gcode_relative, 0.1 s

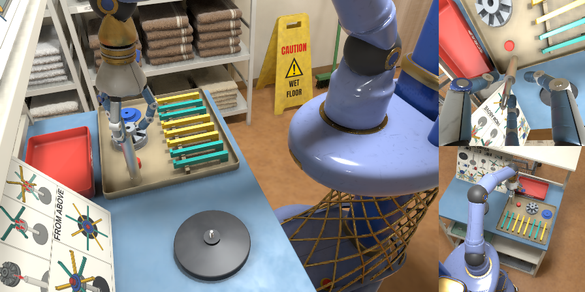R 590 -42 165, 12 0 -99, -60 80 -7, 50, tips 0 -33 146, 28 16 146, -28 16 146. Base. Camera 574 536 585, -23 -72 -66, -95 32 -2

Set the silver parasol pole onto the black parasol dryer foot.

G91 G1 X1.3 Y0.1 Z-1.3 A0.1 B0.7 C0.0 S43.9
M100 (thumb) 0.0 3.7 0.1
M100 (index) -3.9 -2.0 0.1
M100 (middle) 3.9 -2.1 0.1
